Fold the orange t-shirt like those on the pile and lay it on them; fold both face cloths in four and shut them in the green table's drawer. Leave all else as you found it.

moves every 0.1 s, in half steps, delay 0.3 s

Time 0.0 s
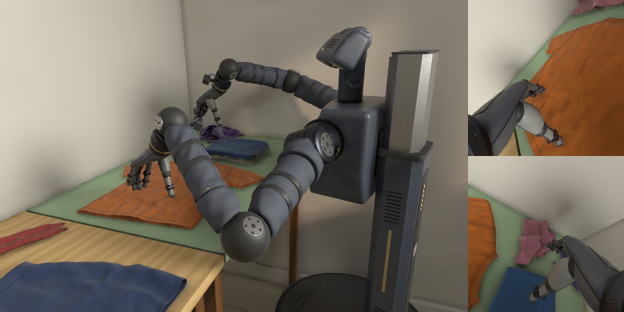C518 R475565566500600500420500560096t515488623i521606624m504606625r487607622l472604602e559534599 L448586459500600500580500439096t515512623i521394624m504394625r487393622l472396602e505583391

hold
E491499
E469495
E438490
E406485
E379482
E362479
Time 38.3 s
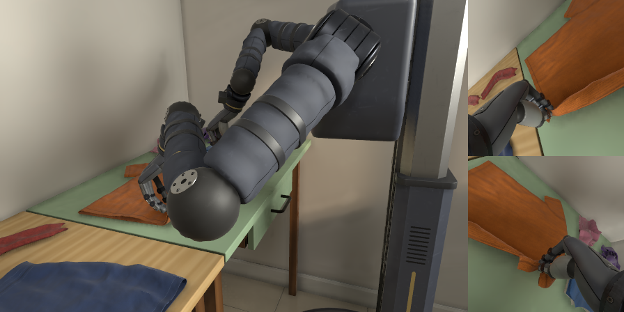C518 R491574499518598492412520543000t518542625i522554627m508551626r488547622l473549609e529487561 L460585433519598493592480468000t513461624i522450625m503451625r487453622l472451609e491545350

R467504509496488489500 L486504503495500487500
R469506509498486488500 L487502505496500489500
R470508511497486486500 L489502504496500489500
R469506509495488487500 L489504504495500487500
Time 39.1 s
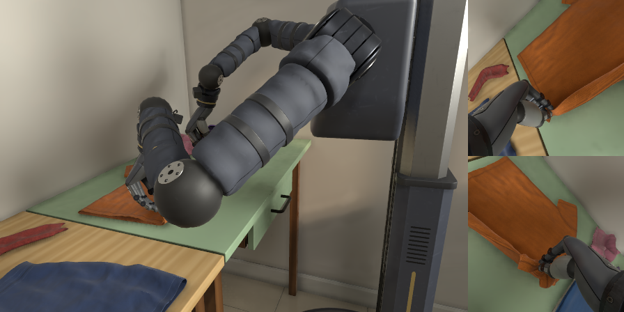C518 R478573503538592491411540523000t518542625i522553627m508551626r488547622l473549609e529488561 L455585435538592487587460470000t513461624i522450625m503450625r487453622l472451609e485545358

R469520509498486488500e475516477 L489506504495500487500
R467530509498488488500 L487510505495500487500
R467534509500488487500 L487512505495500487500
R468534511500488487500 L486510503496500489500
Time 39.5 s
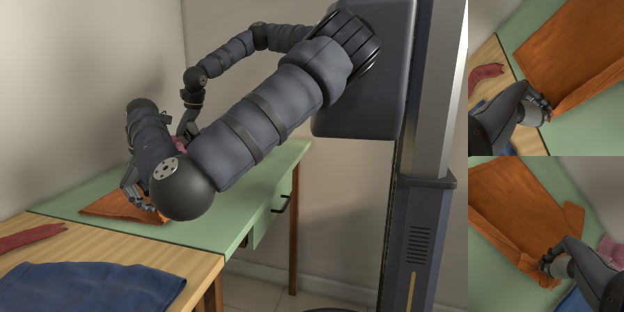C518 R472575506548587493414549513000t517542625i522554627m508552626r488547622l473549609e525491558 L453586436547587484582451471000t513461624i522450625m503450625r487453622l472451609e483545363

R470534511500488487500 L489510504496500489500
R469536509500488487500 L489510504495500487500
R469536509500486487500 L489510504495500487500
R471532508500488487500 L489510504496500489500
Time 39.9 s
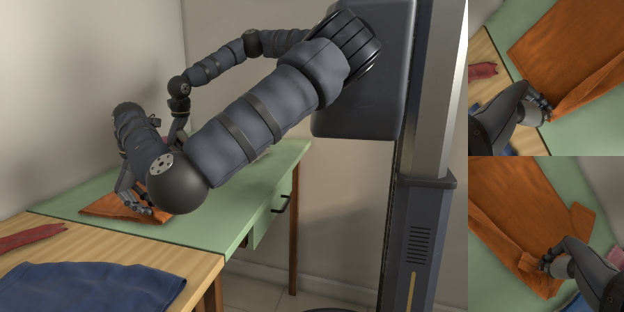C518 R465582508557582497418558505000t517542625i522554627m508552626r488547622l473549609e518497552 L451588436555581481577442473000t513461624i522450625m502450625r487453622l472451609e480545368

R482520504
R494506502501498497500 L498502501499500498500
hold
hold
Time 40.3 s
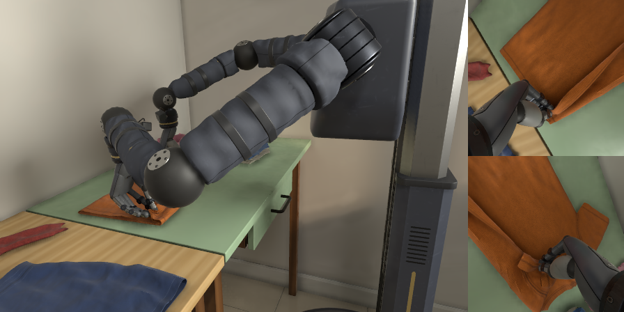C518 R459589510566575502425566497000t517542625i522554627m508552626r488547622l473549609e512506542 L448590437563575479571434475000t513460624i522450625m502450625r487453622l472451609e478545374

hold
R506502498 L504500499
R511500496 L508500497
R514500497 L508500497
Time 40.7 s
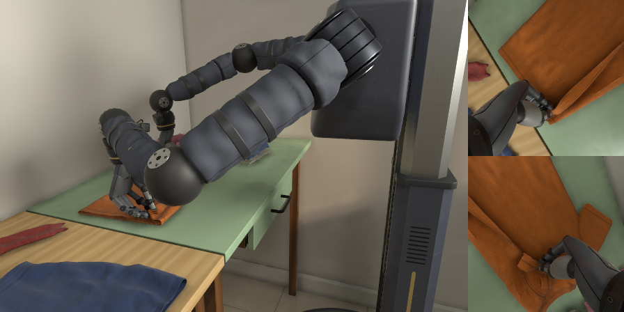C518 R458590510567575503426567497000t517542625i522554627m508552626r488547622l473549609e511507541 L448590437563574478570433475000t513460624i522450626m502450625r487453622l472451609e478545374

R514500497 L508500497
R513500495 L508500497
R511500496 L508500497
hold
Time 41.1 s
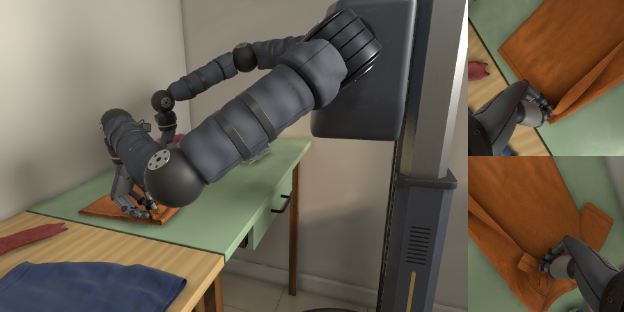C518 R460590510566575503425567497000t517542625i522554627m508552626r488547622l473549609e512507542 L449590437563574478570433475000t513460624i522450625m502450625r487453622l472451609e478545373

R502500499
hold
hold
hold
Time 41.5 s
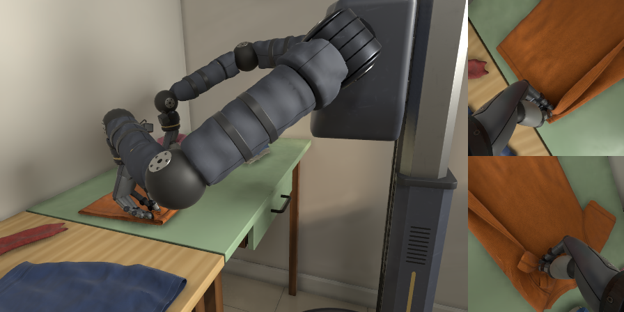C518 R462590509566575503425567497000t517542625i522554627m508552626r488547622l473549609e513506544 L451590437563574478570433475000t513460624i522450625m502450625r487453622l472451609e479545372

R502498499499500503500t503541476i496476488m497488493r500502500l499501500 L500498500501500502500t507463479i497522489m502510494r500499500l500499500
R502496499499500504500t501522489i498490495m496497496r499508500l499505500 L502498499501500504500t504480490i498507496m501500497r499492500l498492501
R500496500499500504500t498496498i498506498m497509499r499515500l498518501 L502496499501500504500t502503499i499489501m501488500r500485500l499485501
R500496500499500504500t498484499i499514500m498514500r500517501l500519500e501488504 L500496500501500504500t502513501i500484501m501486501r500482500l500483500
R498496501500500506500t498481500i499514499m498515501r501511500 L496496499502500506500t503517501i500481500m501485500r501491499
R494494500499500509500m499510500r501508500l501507499 L494496502503500508500t501514501i500489498m502491500r500492500l501493499
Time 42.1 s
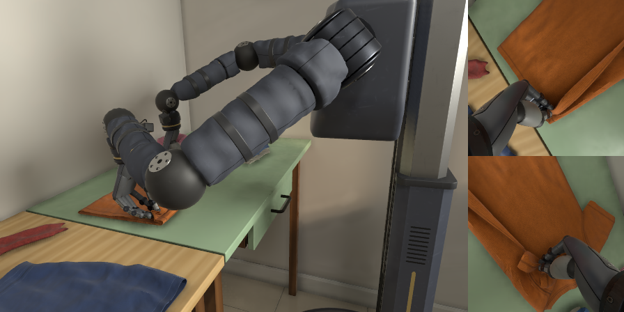C518 R462590509565576503424565497000t517543625i523554627m507553626r487549622l472550609e514506545 L451590437562575479571434475000t513460624i521450626m501449625r487451622l472449609e479545372

R492494501499500509500t500494500i500503499m499503499r500504499 L492494503503500509500t500505500i500497499m501496500r500496500l501496499
R490496501499500509500t501500500i500499500 L492494503503500509500
R487498500500500513500t500501500m500499500 L489496504505500513500t500499500l500499500
R483498500500500519500t500501500l501500500 L485500505506500517500i500501500
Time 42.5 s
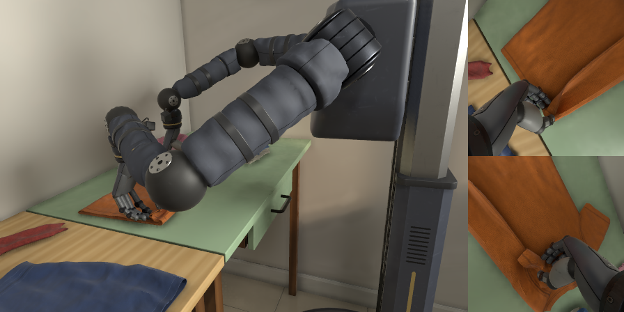C518 R461589509561579503421562496027t515526624i521568625m504568626r488565622l472569609e514504546 L450590437559578480574438474027t515474624i521431626m503433625r488436621l472433609e479545371

R481500500499500522500 L483500506507500519500
R481500500498500520500 L483500506507500521500
R481500500498500520500 L483500506507500521500
R481498500499500522500 L483500506507500519500e504496486
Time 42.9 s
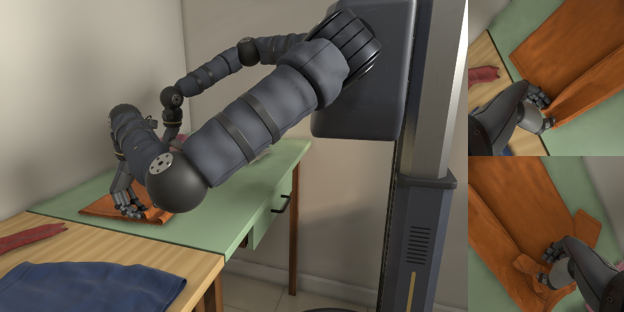C518 R458588509553585503415553496027t515526624i521567625m504568625r487568621l472570609e516502548 L447589438551584483580446472027t515474624i521432625m504432625r487432622l472430609e480545369

R481498500499500522500 L483498506507500519500
R481498500498500520500 L483498506507500519500
R479492501498500518500 L483494506506500517500
R478486504500500517500 L483486506505500515500
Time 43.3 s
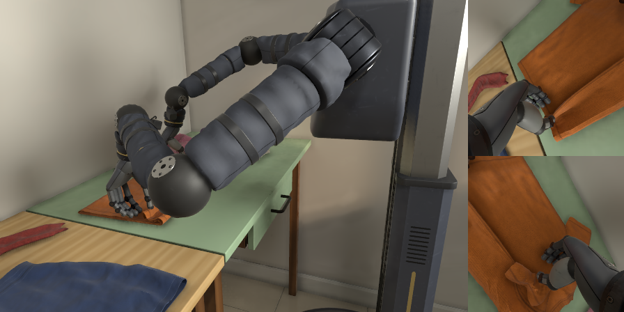C518 R453589509539592502408539496026t515526624i521567625m504567625r487568621l473570609e518502551 L442589439538592487587460469027t515474624i521432625m504432625r487432622l472430609e481545366

R478482504500500517500 L481484507505500515500
R478482504499500515500e506488506 L481484507505500515500
R478480504499500515500e501488502 L481482507505500515500
R480482503498500513500 L482484504505500513500
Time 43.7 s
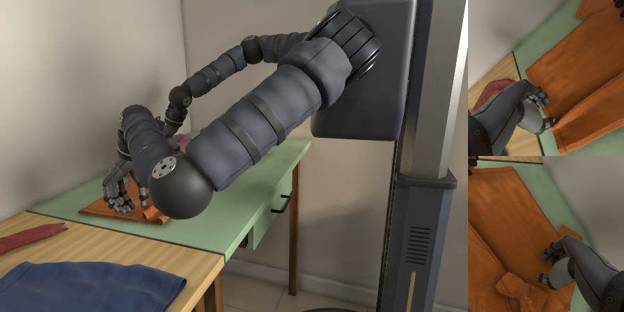C518 R448587509526597501403526495026t515526624i521567625m504567625r487568621l473570609e519501553 L438588441525596491591473468027t515474624i521432625m504432625r487432622l472430609e482545364

R488490502499500509500 L491492503503500508500
R496498501
hold
hold
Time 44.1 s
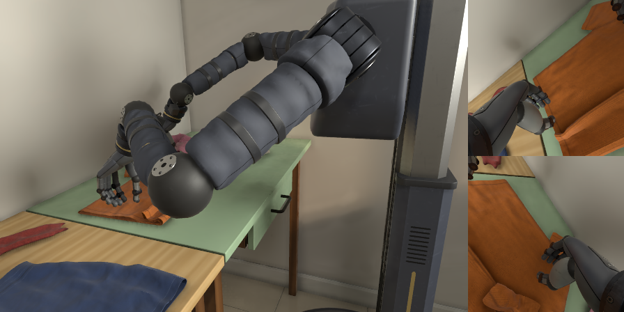C518 R442583510515599501401515495026t515526624i521567625m504567625r487568621l473570609e520499554 L433584442514599495593485467027t515474624i521432625m504432625r487432622l472430609e482544363

R532500493501506504500t500504500i500496500m500496500r500496500l500496500 L517498494501500504500t500497500i500504500m500504500r500504500l500504500
R561500487501514508500i500495500r500495500l500495500 L536498487503500508500i500505500m500505500r500505500l500505500
R573498485501516508500t500504500i500495500m500496500 L543498483503500509500t500497501m500505500r500505500l500505500
R572498483501516508500t500504500i500495500m500495500r500495500l500495500e526498525 L543498485503500509500t500497501i500505500m500505500r500505500l500505500
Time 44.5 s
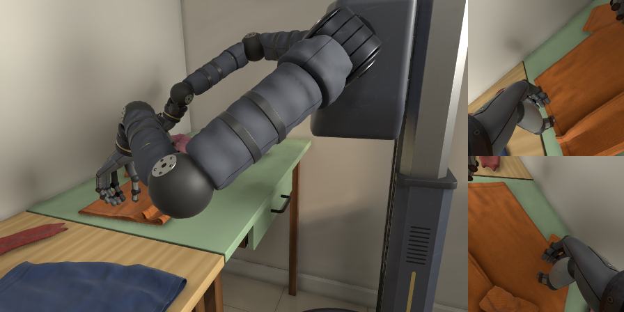C518 R442583510513599501401513496026t515526624i521567625m504567625r487568621l473570609e520499554 L433584443513599496593486467027t515474624i521432625m504432625r487432622l472430609e482544363

R571502484501516508500i500495500r500495500l500495500 L541498485503500508500t500496500i500505500m500505500r500505500l500505500
R571502484501516508500t500503500i500495500m500495500r500495500l500495500 L540500486503500508500t500495500i500505500m500505500r500505500l500505500
R571500484499516509500t500504500i500496500m500496500r500496500l500496500 L541498485503500508500t500494500i500504500m500504500r500504500
R569502484499514509500t500504500e515514514 L541500485503500508500e522494471
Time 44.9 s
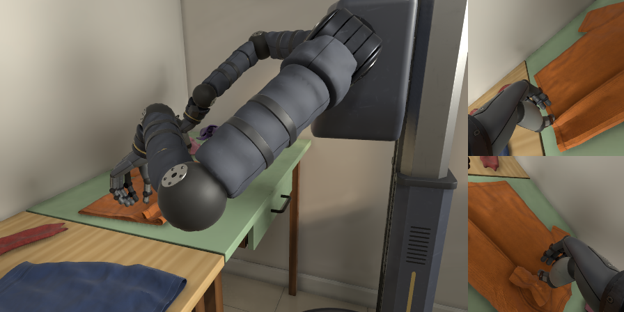C518 R458583507506600500400506508015t515531624i521561625m504562625r487561622l473564609e526498560 L442584439506600498594494467017t515470625i521439625m504439625r487439622l472437609e487546356

R547508488499510504500t500504500m500498500e506512504 L530508489t500496499i500502499m500502499e516494479
R523518492t500506498i500496498m500498499 L517516494t501489496i500506498m501503498
R511524494t500501500i500500499m500499500 L509520495t499499500i500501500m501500500
R511524496i500501500 L509520497t499501501i500499501m500499501
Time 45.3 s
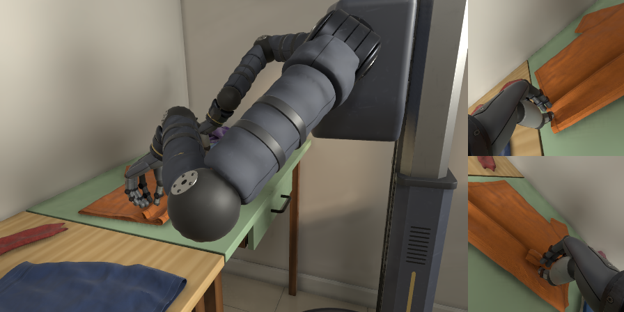C518 R472583503499600500402499519006t515535624i521556626m504557625r487557622l472559609e531501565 L451584436500600500594500467006t515464625i521443625m504443625r487443622l472441609e492546350

R508520499 L508518499
R504516501 L504518499
R500516500 L500518500
R496516499 L496516501
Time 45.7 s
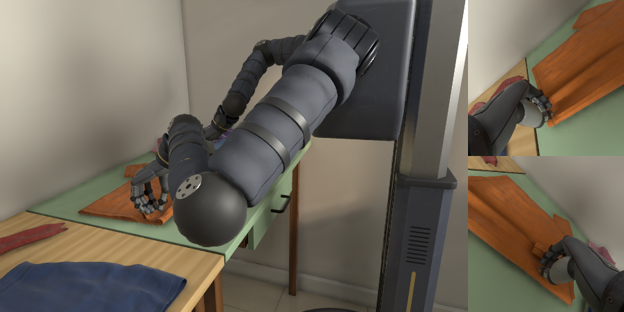C518 R475588502499600499402499520004t515537624i521556625m504556625r487557622l472559609e531505564 L453588435500600500594500467003t515462624i521445625m504444625r487443622l472441609e494546348

R484510503502498499500 L491510503
R474504509500496500500 L485502505
R469500509500496500500e495490498 L481498507
R468498511e492488494 L481500507
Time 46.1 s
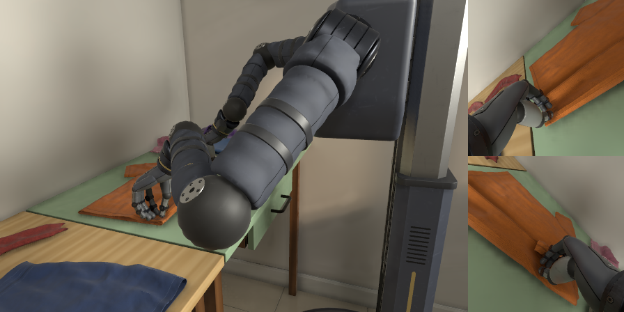C518 R475591502500600500402500519004t515537624i521556625m504556625r487557622l472559609e531507564 L453592435500600500594500467004t515463625i521444625m504444625r487443622l472441609e495547348

R465498510500498500500e492490494 L481500507
R467500509500496500500e494496496 L481500507
R467500509500496500500e494496496 L481500507
R467500509500496500500e491492493 L481500507
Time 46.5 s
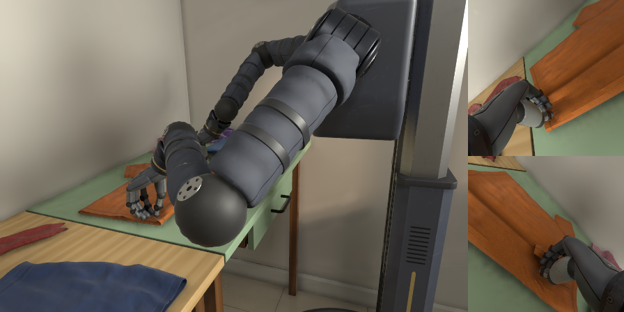C518 R468591505500600500401500517004t515537624i521556625m504556625r487557622l472559609e529506563 L449592437501600500594499467004t515463625i521444625m504444625r487443622l472441609e494548350

R467500509501496502500 L481500507
R467498509501496502500 L481500507
R467500509 L481500507
R465500510500498500500 L479500507
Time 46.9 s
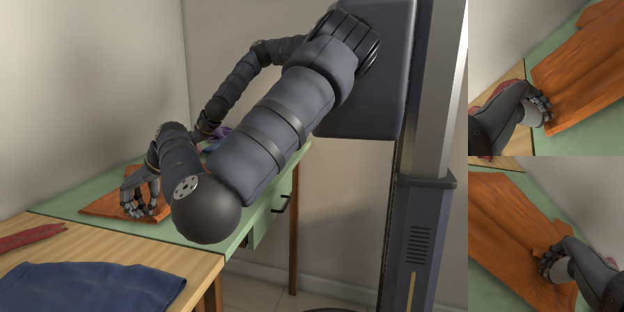C518 R461591507500600500401500514004t515537624i521556625m504556625r487556621l472559609e527505561 L445592438501600500594500467004t515463625i521444625m504444625r487443622l472441609e492548352

R467500509498496501500 L481500507
R467498509498496501500 L481500507
R468498511500496500500m500501500e487494488 L481500507
R468500511e484492484 L481500507
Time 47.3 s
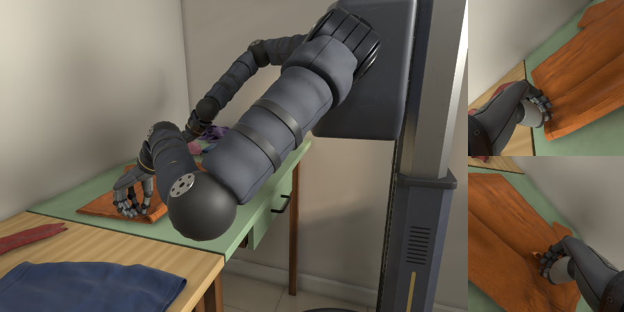C518 R453592509500600500401500512004t515537624i521556625m504556625r487556621l472559609e526505559 L440592440500600500594500467004t515463625i521444625m504444625r487443622l472441609e490548355

R467500509500496500500 L481500507
R465498510500496500500 L479496507
R460482514501494502500 L468484511
R455468516501490502500 L459472515e476482523
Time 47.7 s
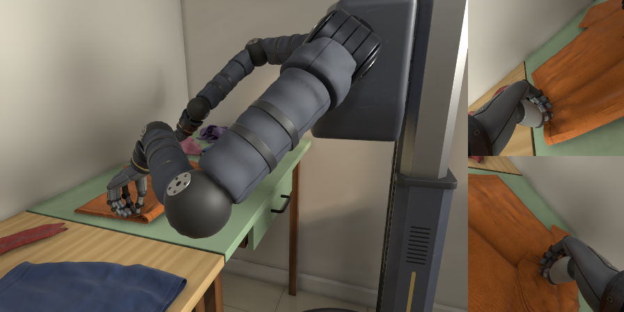C518 R446591511500600500400500509005t515537624i521556625m504556625r487556621l472559609e523503557 L436592441501600500594500467004t515463625i521444625m504444625r487443622l472441609e489549357

R453460517500488500500 L453464517
R457464515500490500500 L455466516
R471478508500494500500 L474480509
hold
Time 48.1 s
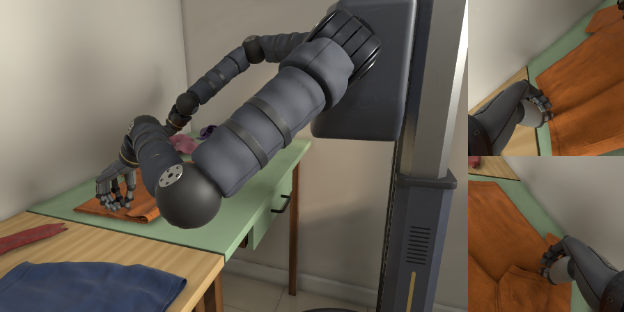C518 R437587514499600500400499502005t515537624i521556625m504557625r487556621l472559609e521501554 L428588444500600500594500467004t515463625i521444625m504444625r487443622l472441609e485547361

L500498500
hold
L500500500
R501500502
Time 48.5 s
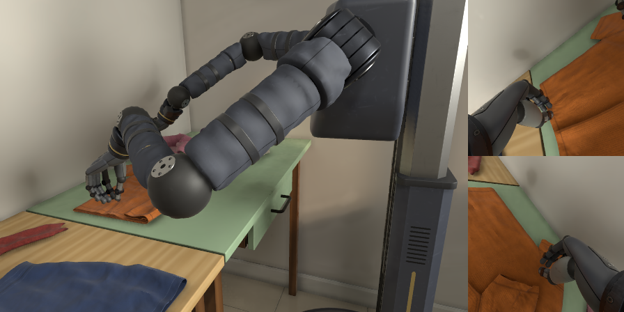C518 R432583515500600500400500498005t515537624i521556625m504557625r487556621l472559609e519498552 L424584446501600500594499467004t515463625i521444625m504444626r487443622l472441609e482545365

R493500505t500491500i500509500m500509500r500510500l500508500 L492500503t500508500i500492500m500492500r500492500l500492500
R475502509500498500500t500486500i500514500m500514500r501509500l498514500 L475500509t500514500i500486500m500486500r501491499l500487500
R464504511500496500500t500488500r501510500l499513500 L465500515i500487500r500491500
R460502512500496500500r500508500l501507500 L461502516r500491500l501493500
R460502514500496500500e486512477 L460502514
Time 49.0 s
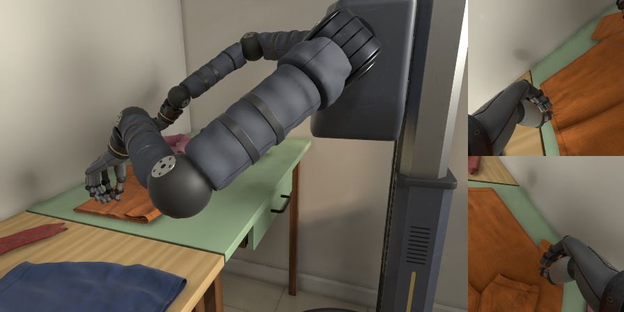C518 R431583516500600500400500499008t515535624i521558625m504558625r487558622l472560609e519499552 L423584446500600500594500467006t515464625i521443625m504442626r487442622l472440609e482545365

R462502513501496502500 L463500515r500496500l500499500
R462500513501496502500 L465500515
R462500513 L463500515
R460502514500496500500 L462500513
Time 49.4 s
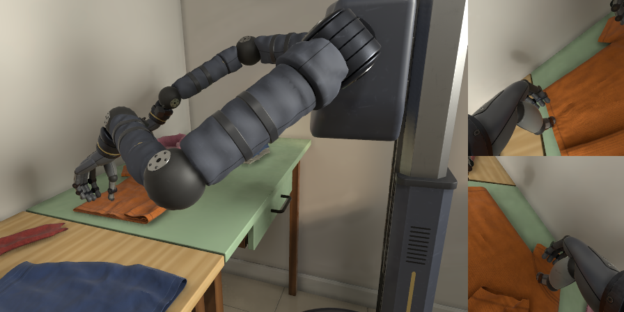C518 R423584519500600500400500496031t515524624i521570625m504570625r488570622l472573609e515502547 L415584449501600500594499467031t515476625i521430625m504430626r488430621l473428609e479544371

R460504514 L462500513
R468504511501498502500 L468502511
R481508507501498502500 L479506507
R488510502 L489508506
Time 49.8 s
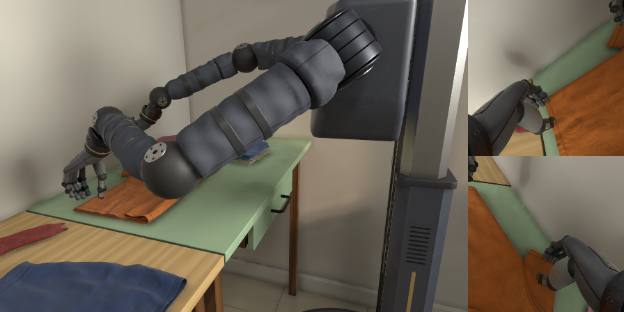C518 R414584522500600500400500493032t515523624i521570625m504571625r487571622l473573609e512508541 L406585452501600500594499467032t515477625i521430625m504430626r488429621l472427609e476543378

R492510501500498500500 L492510503
R491510503 L492510503
R491512503500498500500 L491510503
R494510502 L492506503
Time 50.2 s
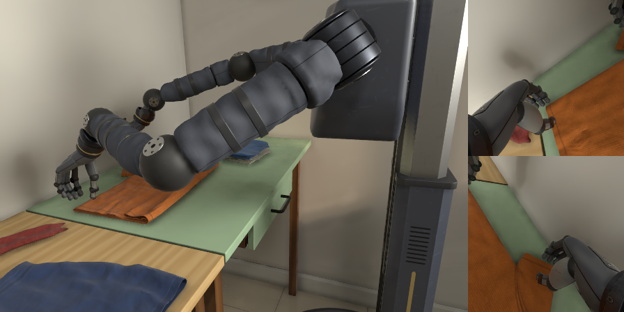C518 R409586523500600500400499491032t515523624i521570625m504571625r487571622l473573609e509514535 L401586454501600500594499467032t515477625i521430625m504430626r488429621l472427609e474542383

L496502501
R500500500
hold
hold
